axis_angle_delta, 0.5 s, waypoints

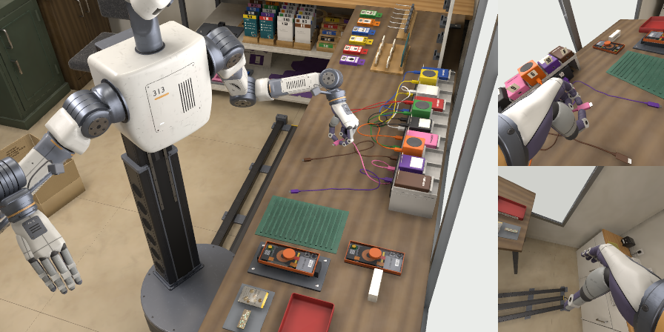R 360 -479 372, 0 0 -100, 100 0 0, 96, tips 15 -12 123, 21 106 124, 4 106 125, -13 107 122, -28 104 102. L 314 484 108, 2 -35 -94, -100 -4 -1, 2, tips 18 -34 106, 19 -58 108, 7 -44 64, -10 -43 57, -22 -41 52. Base. Camera 1174 -596 1237, -59 47 -66, 67 74 -6

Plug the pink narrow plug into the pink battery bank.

right position: 0.0 0.0 0.0; thumb: 0.0 0.0 0.0
left position: 2.2 6.7 1.4; rotation: 0.01 0.00 1.00 48.6; gripper: 0.0; thumb: 0.0 -0.6 -0.3; index: 0.1 0.8 -0.4; middle: 0.0 -0.1 -0.1; ring: -0.1 -0.1 -0.2; little: 0.1 -0.1 -0.1
base: 0.0 0.0 0.0
